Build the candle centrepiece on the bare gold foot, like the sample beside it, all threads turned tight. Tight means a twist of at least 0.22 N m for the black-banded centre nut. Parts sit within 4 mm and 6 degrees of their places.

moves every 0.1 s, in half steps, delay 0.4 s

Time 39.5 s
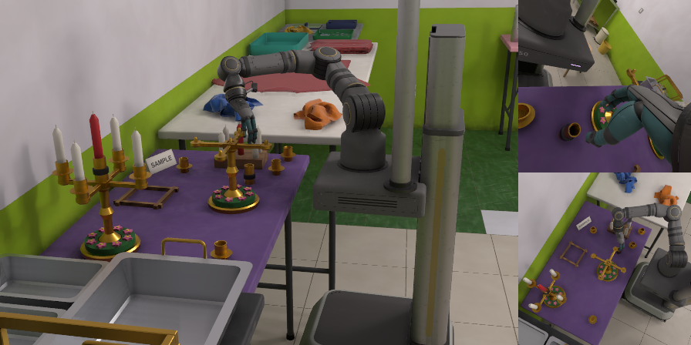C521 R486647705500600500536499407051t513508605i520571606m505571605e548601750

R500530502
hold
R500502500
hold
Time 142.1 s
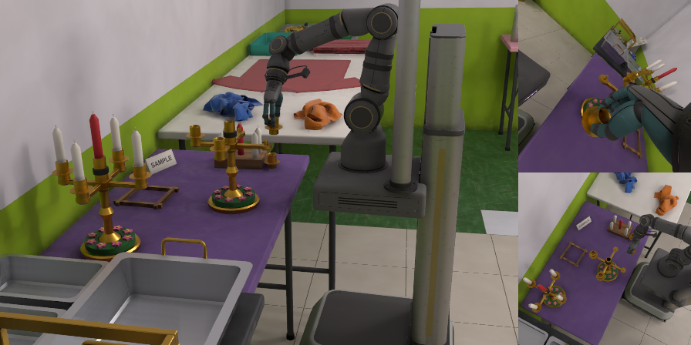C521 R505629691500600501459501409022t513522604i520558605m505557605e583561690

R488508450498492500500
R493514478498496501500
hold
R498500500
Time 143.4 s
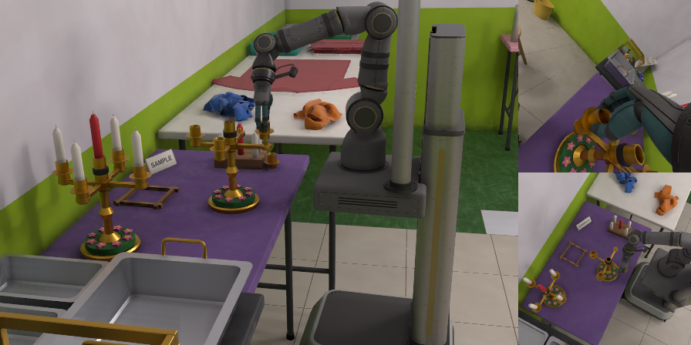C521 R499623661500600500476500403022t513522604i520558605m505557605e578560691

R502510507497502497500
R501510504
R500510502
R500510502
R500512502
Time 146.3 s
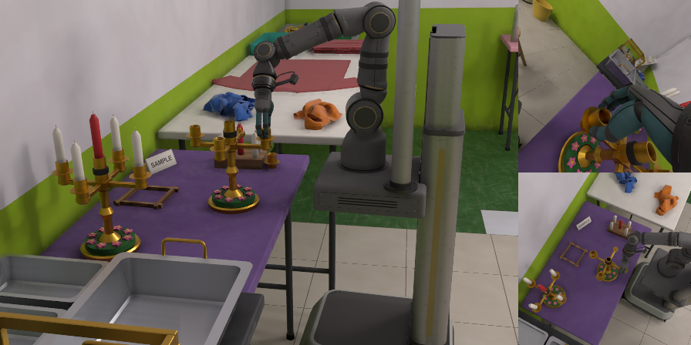C521 R499628662501600498476498403033t512517604i520563605m505563605e577560691

R500440535500502500500t500497500
R503430565500506498500
R505434596500508500500i500501500
R507450615502510500500
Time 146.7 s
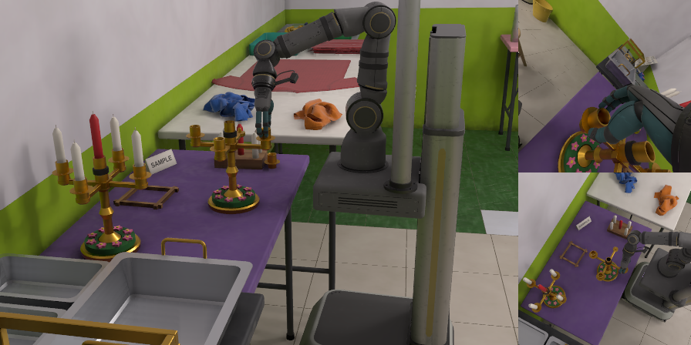C521 R499626662501600498476498403039t513514604i520565605m505565606e577560691

R506486625502512500500
R506526625502512500500
R506562619500512498500
R506582611502512499500
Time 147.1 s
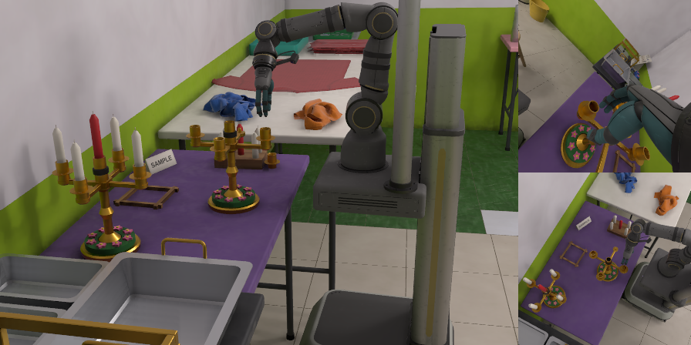C521 R500614675501600498472498404042t513512604i520567605m506567606e580561691

R503592604502512500500
R505596598502512500500
R505598596502510500500
R506600594502510500500
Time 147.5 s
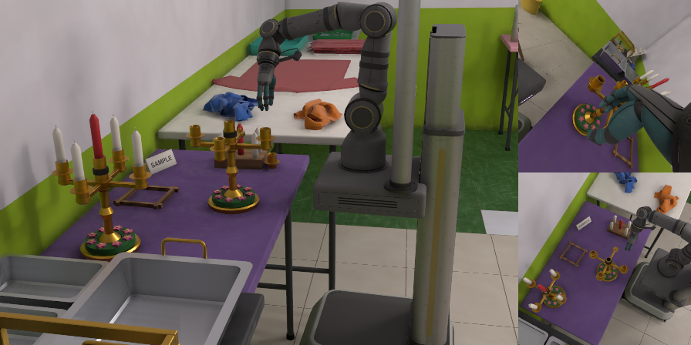C521 R501620697501600498465499406043t513512604i520567605m506567606e578560692

R503600596502510500500
R504600594502510500500
R504594585504510501500
R505588573504510501500
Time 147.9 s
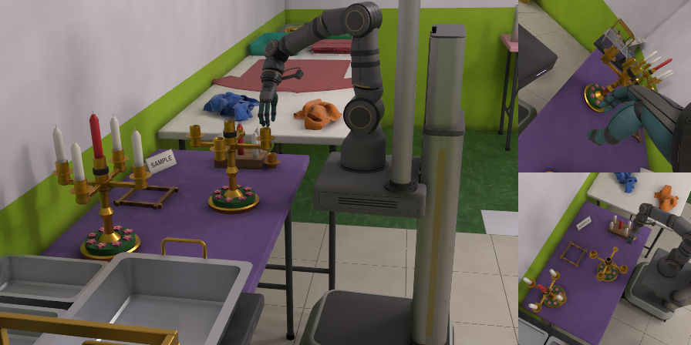C521 R502638715500600498458499409043t513512604i520567605m506567606e568560696

R502572550
R501558529
R500534510
hold
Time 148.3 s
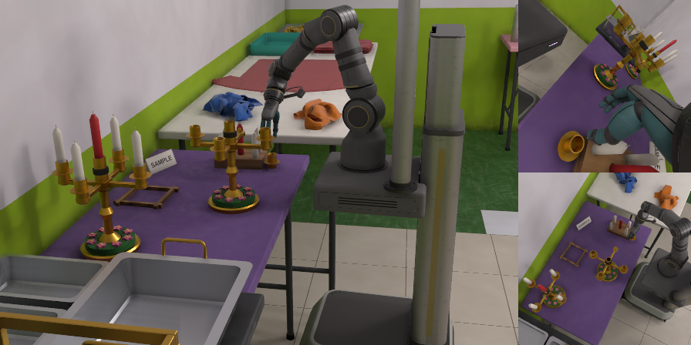C521 R503656732500600499452499412043t513512604i520567605m506567606e553563705

R500502500
hold
hold
hold
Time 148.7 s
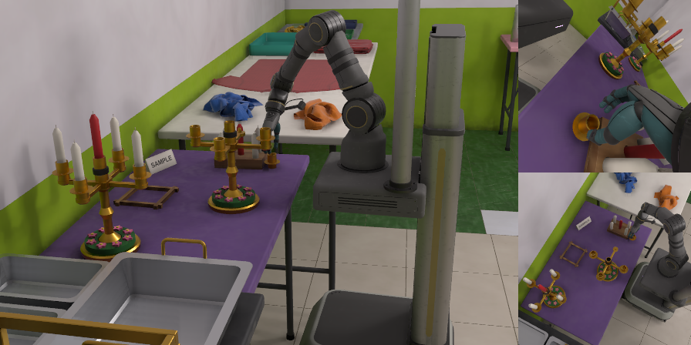C521 R503666737500600500451500413043t513512604i520567605m506567606e545568712

hold
R500516502t500502500i500499500m500499500
R499530504t500507500i499497500m500496499
R499538504t500502500i500498500m500498500
R500534502t500506499i500497499m500496499
R500522500t500499500i500499500m499500500
R500510500m500501500
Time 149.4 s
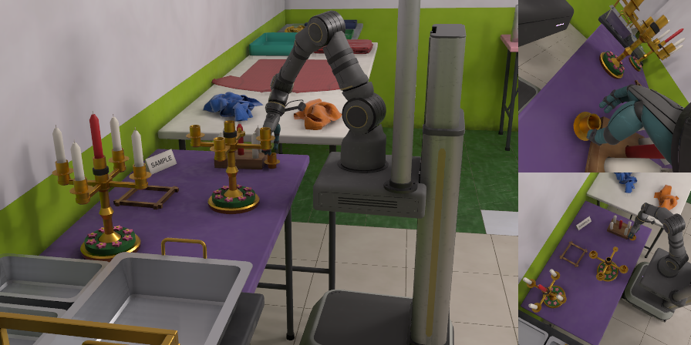C521 R504667737500600500451500413042t513512604i520567605m506566606e545568712

Ri500501501
Rt500502500i500498500m500498500
Rt500508500i500492500m500491500
Rt500502500i500498500m500499500
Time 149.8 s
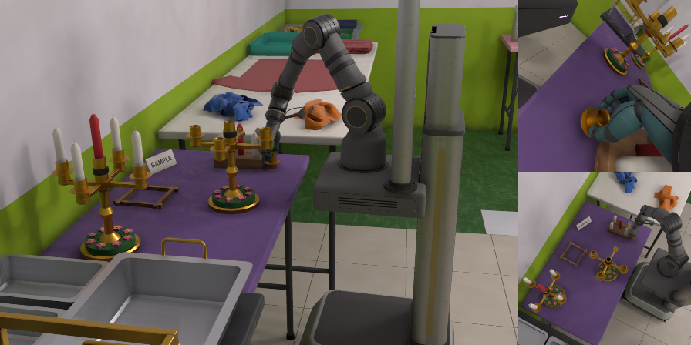C521 R503673738500600500451500413035t513516604i520564605m505563605e542571715

Rt500508499i500496499m500497499
Rt500503500i500497500m500497500
Ri500495500
Rt500499500i500501500m500501500
Rt501508498i499498499m500499499
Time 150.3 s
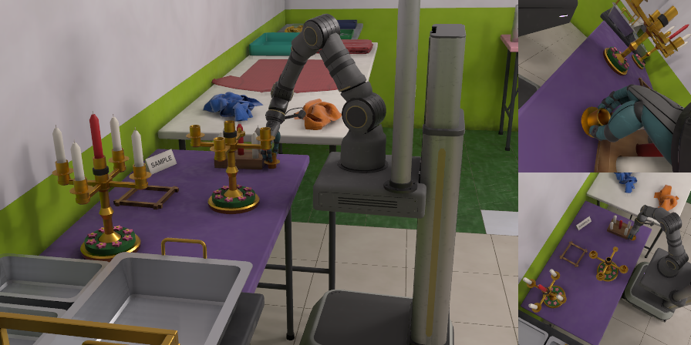C521 R503673738500600500451500413027t513519604i520559605m505559605e542571715

Rt501516496i499495499m500496498
Rt502518494i499492498m499492497
Rt501516495
Rt501516495i499490497m500490497
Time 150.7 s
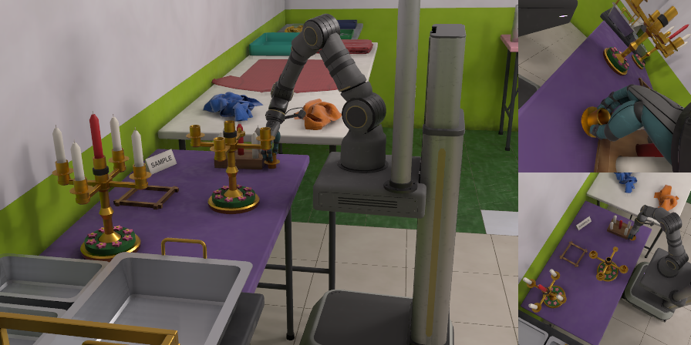C521 R503673738500600500451500413026t513520605i520558605m505558605e542571715

hold
hold
hold
R499480498
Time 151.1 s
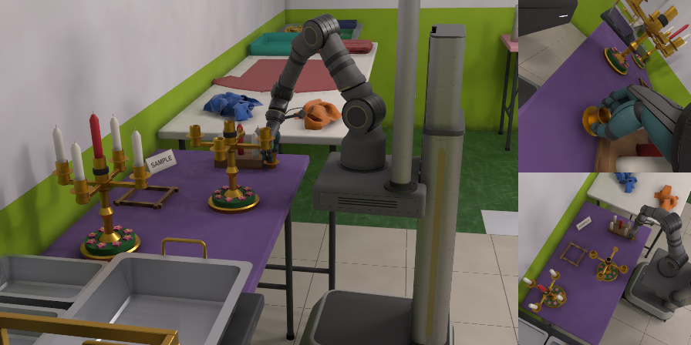C521 R503673738500600500451500413022t513524604i520559605m505559605e542571715

R496456493
R487432476500502500500
R478416457
R469404441498502500500
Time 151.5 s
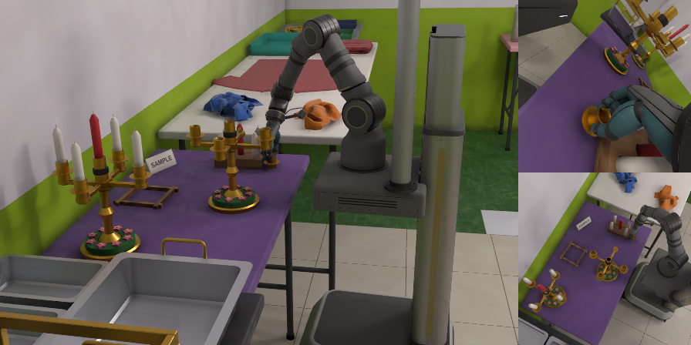C521 R503673738500600500451500413022t513523604i521558605m506558605e542571715

R465398432498504500500
R464398427
R461398424500504500500
R459402422500504500500
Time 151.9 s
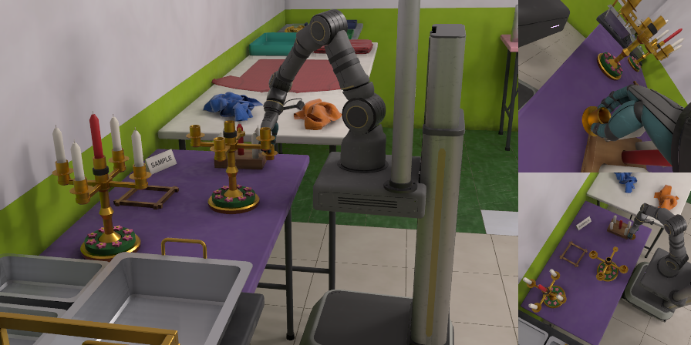C521 R501662734500600500450500413022t513523604i521558605m506558605e548566709

R457408417
R454416410498504500500
R451424406
R452434410498504501500
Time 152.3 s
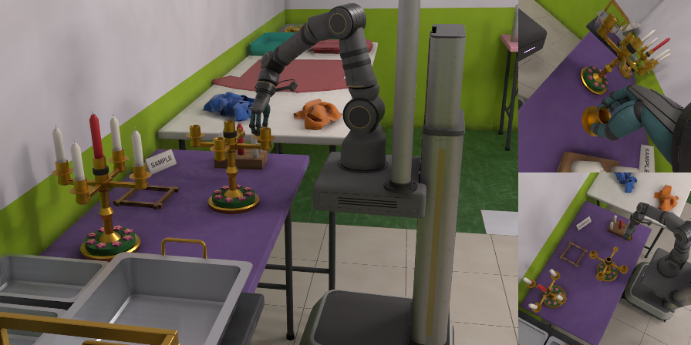C521 R495643721500600500448500415022t513523604i521558605m506558605e559561700

R458450420
R469476441500502502500
R482500465
R491510485
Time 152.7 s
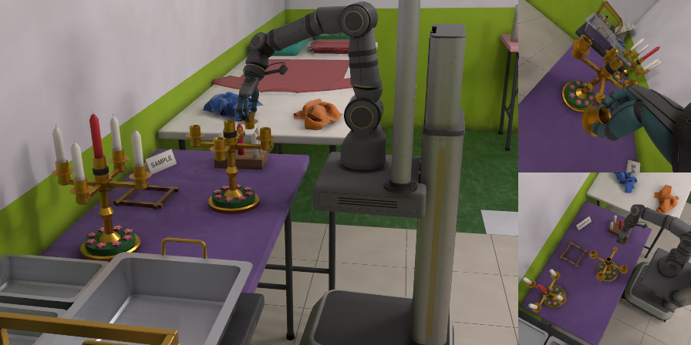C521 R487627704501600500446500416022t513523604i521558605m506558605e566560696

hold
R498502500
hold
hold
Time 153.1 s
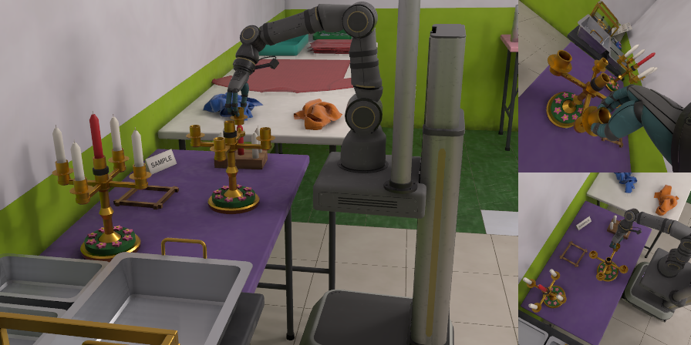C521 R480621692500600500445500417022t513523604i521558605m506558605e566560695

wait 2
R501500502
R503504505
R504506507500502502500
R502510507
R501510504
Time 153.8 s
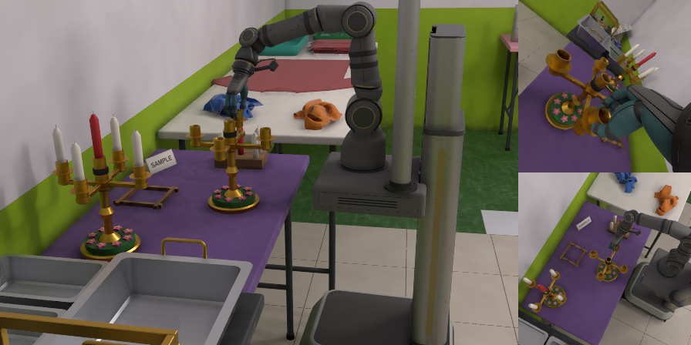C521 R480623691500600500445500417022t513523604i521558605m506558605e566560695

R500512502t502517495m499492498
R500510502
R500512502
R500512502
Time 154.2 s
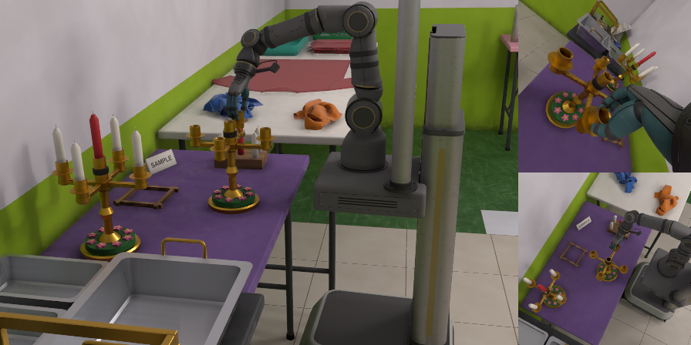C521 R481624692499600500444499417022t513523604i521558605m506558605e567560695

R500512500
R500510500
R500510502
R500510502
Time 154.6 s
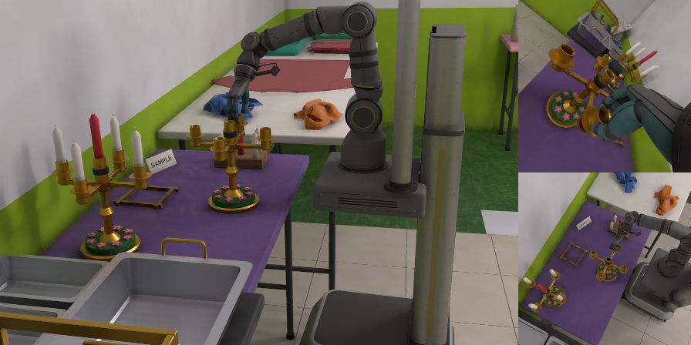C521 R481626692499600500444499417022t513523604i520558605m505558605e566560695

R500500502
hold
hold
hold
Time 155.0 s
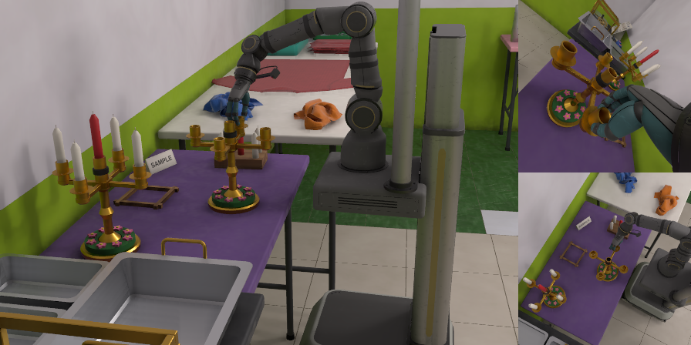C521 R481628692498600500444499417022t513523604i520558605m505558605e566560695

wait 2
Rt502515495i498491498
Rt501507498i499496499m500497499
Rt500499500i500501500m500501500
hold
Rt500499500i500502500m500502500
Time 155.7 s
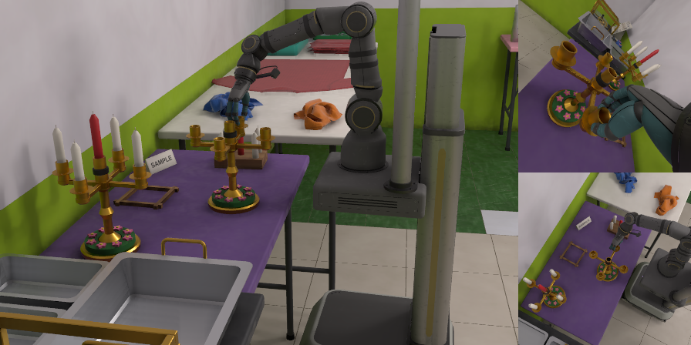C521 R481628692499600500444499417022t513523604i520558605m505558605e566560695

Rt500498500i500502500m500502500
Rt500496500i500504500m500504500
hold
Rt500496500i500502500
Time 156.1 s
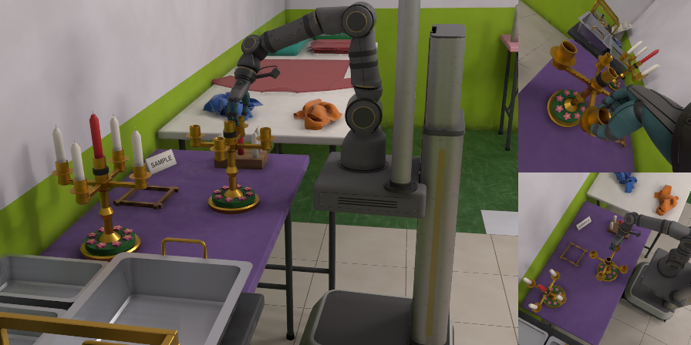C521 R481628692499600500444499417026t513521604i520560605m504560605e566560695

Rt500497500
Rt500499500i500499500m501499500
R500482502
R500460502
R502438515500506500500
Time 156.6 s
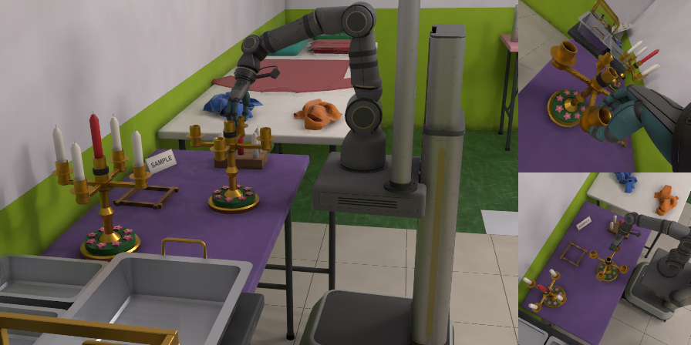C521 R481628692499600500444499417034t513517604i520563605m505563605e566560695

R506432532498514500500t500499500
R512462567498526500500
R517510597500534500500
R523552615500536498500
R524570619500532498500
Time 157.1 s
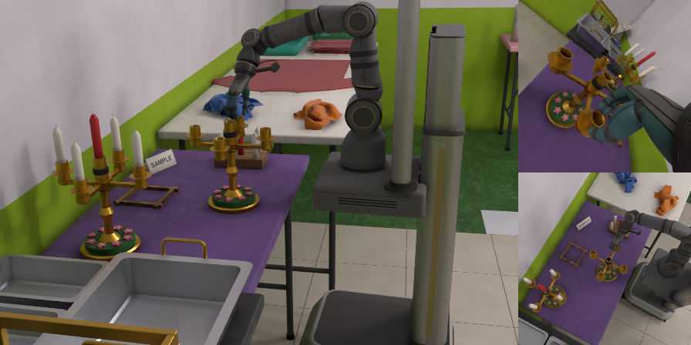C521 R481622692499600500443499418033t513517604i520563605m505562605e567560694

R522576619500528498500
R522578619500528498500
R521576608500526498500
R519574597502524499500
